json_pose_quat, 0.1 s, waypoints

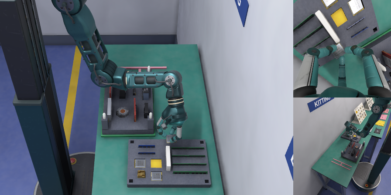R 425 -160 97, -16 -8 -98, -47 88 1, 26, tips 0 -25 152, 14 8 149, -20 11 151. Base. Camera 317 -1189 1351, 1 70 -71, 100 0 1
{"arm": {"position": [0.425, -0.160, 0.097], "rotation": [0.089, 0.242, -0.966, 0.018], "gripper": 0.026, "thumb": [0.000, -0.025, 0.152], "index": [0.014, 0.008, 0.149], "middle": [-0.020, 0.011, 0.151]}, "base": [0.000, 0.000, 0.000]}

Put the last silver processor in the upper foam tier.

{"arm": {"position": [0.392, -0.204, 0.093], "rotation": [0.084, 0.244, -0.966, 0.019], "gripper": 0.012, "thumb": [0.000, -0.018, 0.150], "middle": [-0.013, 0.007, 0.148]}}
